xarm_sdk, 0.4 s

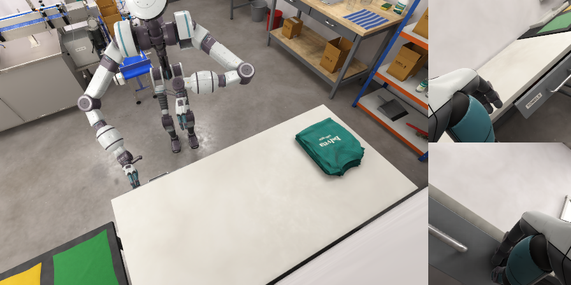R 820 -331 728, 84 18 -51, 50 12 86, 4, tips 21 46 153, 30 70 154, 6 71 155. L 552 44 934, 26 0 -97, -97 3 -26, 70, tips 21 -13 153, 30 -103 155, 5 -103 154. Base. Camera 1588 61 2094, -58 10 -81, 24 97 -5
right.set_servo_cartesian([820.2, -330.8, 728.3, 120.7, 0.4, 102.4])
right.set_gripper_position(29)
right.move_thumb(21.1, 45.9, 152.9)
right.move_index(30.1, 69.9, 154.4)
right.move_middle(5.6, 70.9, 154.8)
left.set_servo_cartesian([551.5, 44.0, 934.3, -164.9, 0.6, -91.7])
left.set_gripper_position(496)
left.move_thumb(21.1, -13.3, 153.2)
left.move_index(30.2, -103.2, 154.7)
left.move_middle(5.5, -103.3, 154.3)
base.move(0.0, 0.0, 0.0)

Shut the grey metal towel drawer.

right.set_servo_cartesian([834.2, -329.3, 726.5, 120.7, 0.4, 102.8])
right.set_gripper_position(54)
right.move_thumb(21.6, 45.4, 153.0)
right.move_index(30.1, 70.4, 154.5)
right.move_middle(5.5, 76.7, 156.6)
left.set_servo_cartesian([552.5, 43.9, 933.9, -165.1, 0.5, -91.5])
left.set_gripper_position(498)
left.move_thumb(21.2, -13.3, 153.2)
left.move_index(30.1, -102.6, 154.7)
left.move_middle(5.5, -102.8, 154.3)
